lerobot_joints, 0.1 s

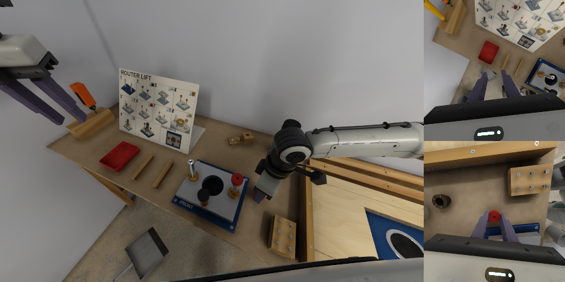R joints 85 54 -103 130 77 -79 -148, 329 -195 29, 0 0 -100, -71 70 0, 33. L joints 128 59 -104 103 104 -96 48, 462 311 300, 20 2 -98, 9 -100 0, 40. Torso joints 384. Base. Head -6 47. Camera 149 -8 513, 68 -7 -73, -10 -99 0
{"right_j1.pos": 85.5, "right_j2.pos": 53.7, "right_j3.pos": -102.8, "right_j4.pos": 129.9, "right_j5.pos": 77.4, "right_j6.pos": -79.0, "right_j7.pos": -147.9, "right_grip.pos": 26, "left_j1.pos": 127.8, "left_j2.pos": 59.1, "left_j3.pos": -103.5, "left_j4.pos": 103.4, "left_j5.pos": 104.0, "left_j6.pos": -96.4, "left_j7.pos": 48.3, "left_grip.pos": 32, "t1.pos": 384.1, "forward.pos": 0.0, "left.pos": 0.0, "turn_left.pos": 0.0, "pan.pos": -5.9, "tilt.pos": 46.9}

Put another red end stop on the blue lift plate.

{"right_j1.pos": 90.1, "right_j2.pos": 54.1, "right_j3.pos": -98.7, "right_j4.pos": 131.4, "right_j5.pos": 84.6, "right_j6.pos": -83.4, "right_j7.pos": -148.0, "right_grip.pos": 0, "left_j1.pos": 127.8, "left_j2.pos": 59.1, "left_j3.pos": -103.5, "left_j4.pos": 103.4, "left_j5.pos": 104.0, "left_j6.pos": -96.4, "left_j7.pos": 48.3, "left_grip.pos": 32, "t1.pos": 384.1, "forward.pos": 0.2, "left.pos": 0.1, "turn_left.pos": 0.0, "pan.pos": -5.9, "tilt.pos": 46.9}
